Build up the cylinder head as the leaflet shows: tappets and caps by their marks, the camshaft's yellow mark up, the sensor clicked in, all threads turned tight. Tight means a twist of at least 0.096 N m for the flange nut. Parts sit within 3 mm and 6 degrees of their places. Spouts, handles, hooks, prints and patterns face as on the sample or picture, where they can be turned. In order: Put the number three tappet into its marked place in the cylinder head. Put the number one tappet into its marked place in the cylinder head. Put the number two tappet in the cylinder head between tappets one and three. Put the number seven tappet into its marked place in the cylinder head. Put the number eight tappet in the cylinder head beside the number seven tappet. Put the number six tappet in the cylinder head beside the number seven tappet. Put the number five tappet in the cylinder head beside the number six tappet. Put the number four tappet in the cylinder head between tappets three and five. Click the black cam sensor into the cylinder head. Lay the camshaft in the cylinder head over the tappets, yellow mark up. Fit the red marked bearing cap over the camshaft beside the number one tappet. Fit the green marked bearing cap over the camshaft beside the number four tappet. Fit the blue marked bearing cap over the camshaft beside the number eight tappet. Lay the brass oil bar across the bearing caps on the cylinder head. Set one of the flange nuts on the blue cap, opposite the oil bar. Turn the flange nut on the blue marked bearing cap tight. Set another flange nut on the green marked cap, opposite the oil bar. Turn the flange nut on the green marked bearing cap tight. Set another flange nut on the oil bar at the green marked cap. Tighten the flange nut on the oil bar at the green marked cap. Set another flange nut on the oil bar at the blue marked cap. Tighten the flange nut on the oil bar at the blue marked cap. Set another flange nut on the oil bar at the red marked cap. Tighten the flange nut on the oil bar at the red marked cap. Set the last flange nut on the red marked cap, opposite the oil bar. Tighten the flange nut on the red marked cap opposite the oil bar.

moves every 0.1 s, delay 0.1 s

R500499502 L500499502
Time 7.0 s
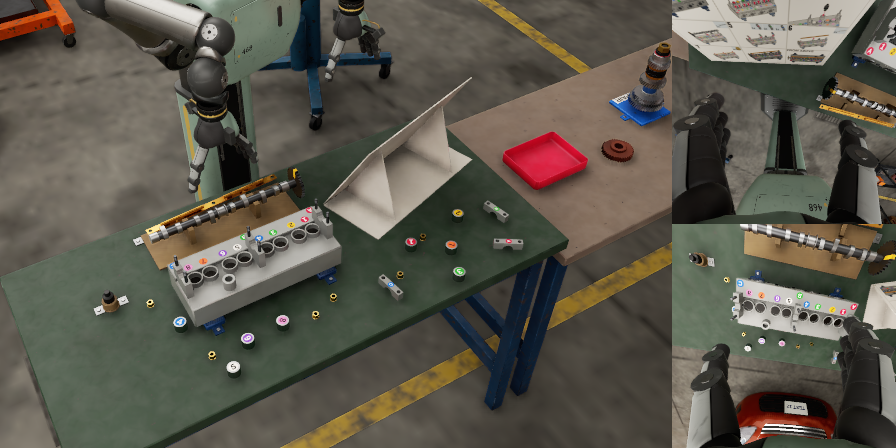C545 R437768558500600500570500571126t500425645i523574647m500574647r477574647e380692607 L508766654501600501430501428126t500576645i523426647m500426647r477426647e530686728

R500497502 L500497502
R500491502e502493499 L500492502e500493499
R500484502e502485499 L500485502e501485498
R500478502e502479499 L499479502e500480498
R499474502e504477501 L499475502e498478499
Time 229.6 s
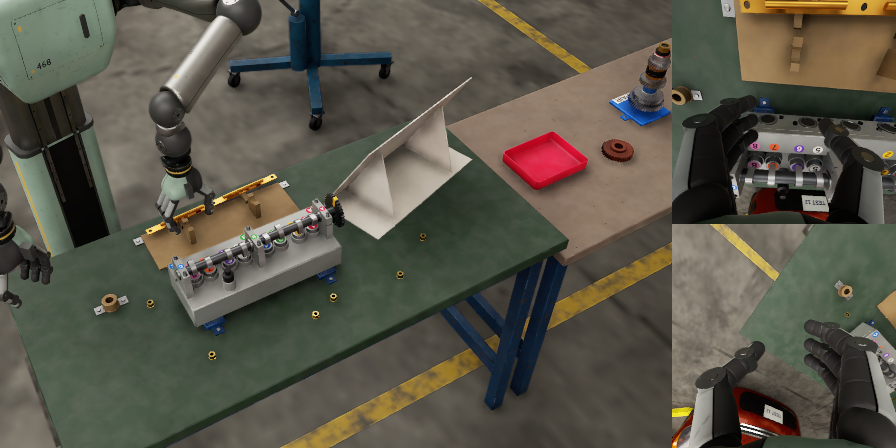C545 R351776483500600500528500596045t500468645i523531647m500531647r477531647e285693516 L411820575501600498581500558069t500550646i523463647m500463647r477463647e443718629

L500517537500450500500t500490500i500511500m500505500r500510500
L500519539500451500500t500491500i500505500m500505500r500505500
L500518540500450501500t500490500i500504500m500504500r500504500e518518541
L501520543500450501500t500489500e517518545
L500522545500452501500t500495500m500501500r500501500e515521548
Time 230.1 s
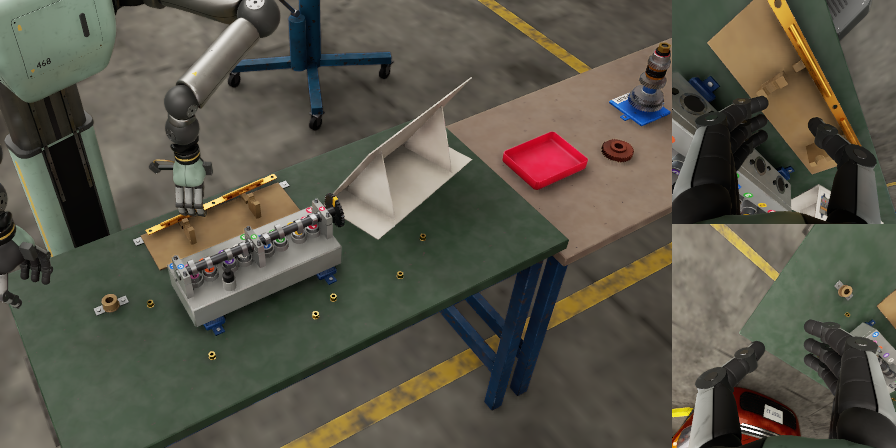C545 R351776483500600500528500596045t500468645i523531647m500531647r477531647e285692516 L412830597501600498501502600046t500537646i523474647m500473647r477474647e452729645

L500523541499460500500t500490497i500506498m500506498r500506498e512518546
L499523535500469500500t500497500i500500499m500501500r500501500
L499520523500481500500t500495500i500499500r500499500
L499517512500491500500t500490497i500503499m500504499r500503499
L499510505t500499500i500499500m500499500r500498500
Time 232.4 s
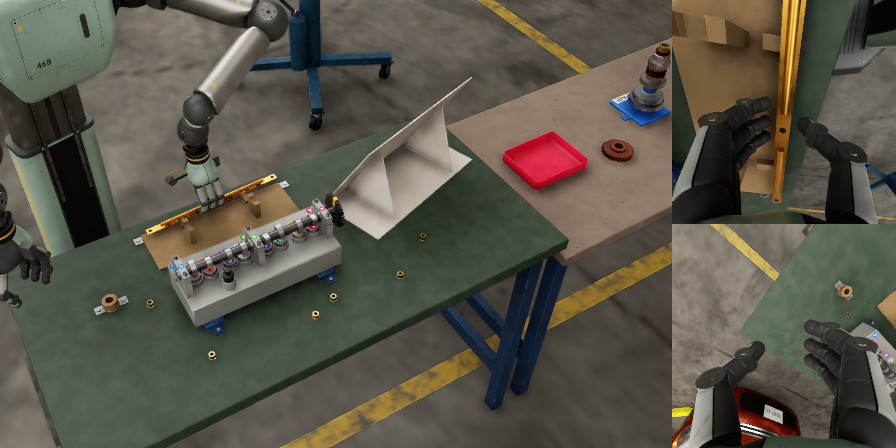C545 R351776483500600500528500596045t500468645i523531647m500531647r477531647e285693516 L413847615501600498445503584026t500522644i523478646m500478646r477479646e455743663

L498504500t500505502i500498501m500498501r500498501
Lt500504502
hold
hold
Lr500499500
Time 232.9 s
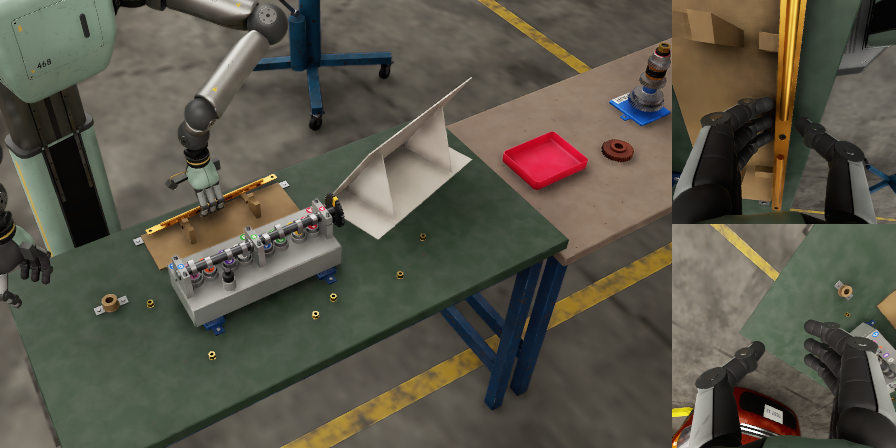C545 R351776483500600500528500596045t500468645i523531647m500531647r477531647e285693516 L413850615501600498446503584026t500523645i523479646m500479646r477479647e455745663

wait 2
L499501499t500496500i500503500m500502500r500504500
Lt500495500i500504500m500504500r500505500
L499501499500499500500t500495500i500505500r500505500
Lt500495500i500505500m500504500r500505500
Lt500499500i500504500m500504500
Li500501500m500504500r500501500
Lt500494498i500502499m500501500r500503499
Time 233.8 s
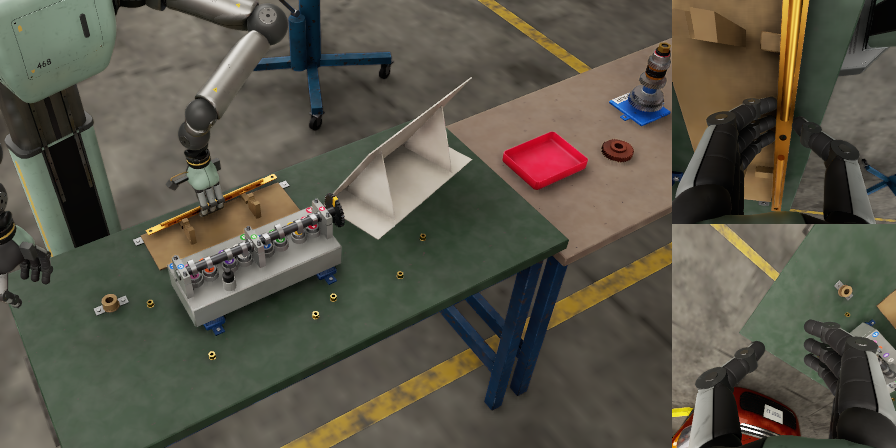C545 R351776483500600500528500596045t500468645i523531647m500531647r477531647e285693516 L414850615501600498445503583017t500519645i523484647m500484646r477484647e455745663

L498500500t500488495i500504498m500502499r500505498
Lt500483493i500507497m500505498r500507497
Lt500485494
Li500508497m500507497r500509497
hold
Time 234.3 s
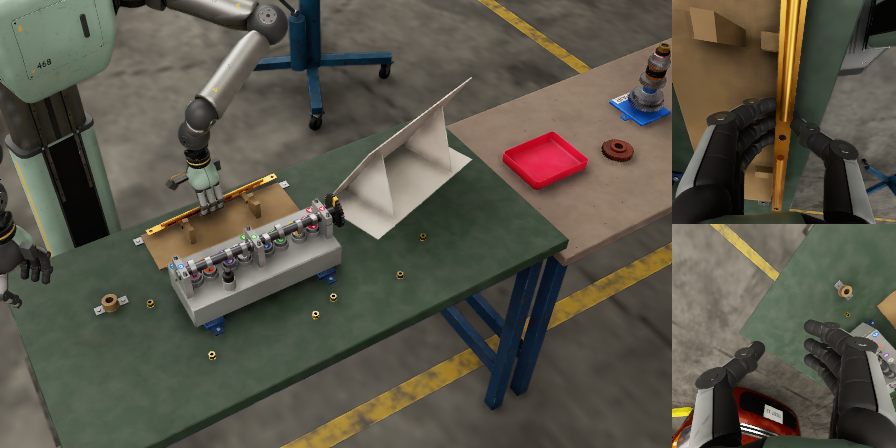C545 R351776483500600500528500596045t500468645i523531647m500531647r477531647e285693516 L414850615501600498445503583014t500516644i523484646m500484646r477484647e455745663

hold
L498496500
L499491500
L499486499
L499482497e504486508
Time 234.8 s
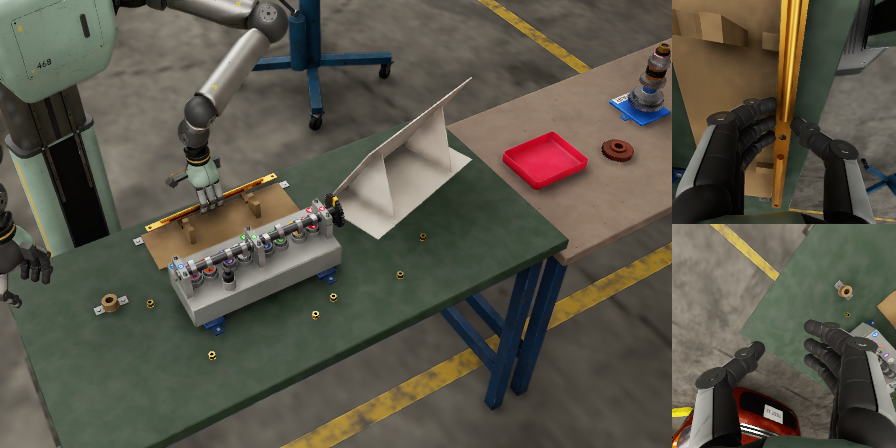C545 R351776483500600500528500596045t500468645i523531647m500531647r477531647e285693516 L414847615501600498445503583014t500516644i523484646m500484646r477484647e455744663

L501474494e505480507
L503466490501501500500
L507463483
L511462476500501500500e503470501
L514466471500501500500e502464497
